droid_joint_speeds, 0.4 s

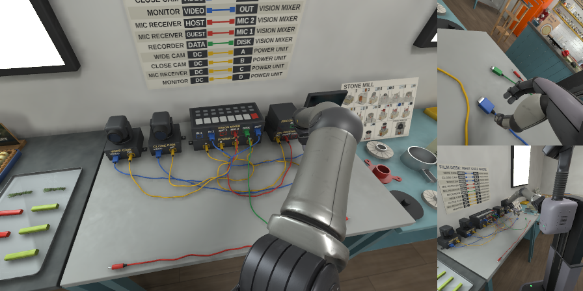R joints 151 71 -40 56 132 84 -18, 136 -641 64, -7 -13 -99, -86 50 0, 29, tips 12 19 104, 20 60 105, 6 60 105, -8 34 56. Torso joints 826. Base. Head -49 45. Camera 103 -65 641, 46 -53 -71, -75 -66 0

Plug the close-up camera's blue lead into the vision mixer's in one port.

[-0.02, 0.03, 0.03, -0.02, -0.02, 0.00, 0.00, 0.64, 0.000, 0.000, 0.000, 0.000, 0.000, 0.000, 0.000, 0.000, 0.000, 0.000, 0.000, 0.000, 0.000, 0.000, 0.000, 0.000, 0.00, 0.00]
